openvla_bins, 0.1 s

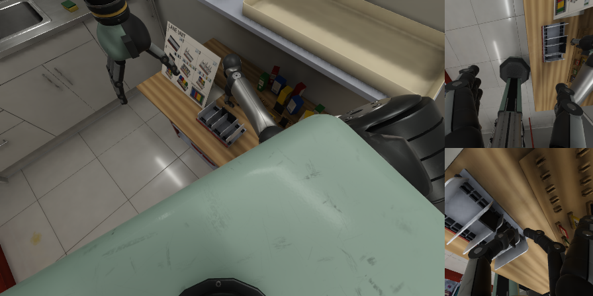R 70 -230 869, 14 45 88, 97 -25 -3, 14, tips 0 -16 145, 23 100 132, 0 15 147, -23 102 129. L -189 -171 422, 0 41 91, 86 -47 21, 126, tips 0 76 145, 23 -74 147, 0 -74 147, -23 -74 147. Base. Head -31 66. Camera 820, 0 -40 -91

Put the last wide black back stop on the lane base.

138 127 129 132 138 153 28 128 128 128 128 128 128 128 128 128 128 128 128 128 128 128 128 128 128 255 128 128 128 128 128 128 128 128 128 128 128 128 128 128 128 128 128
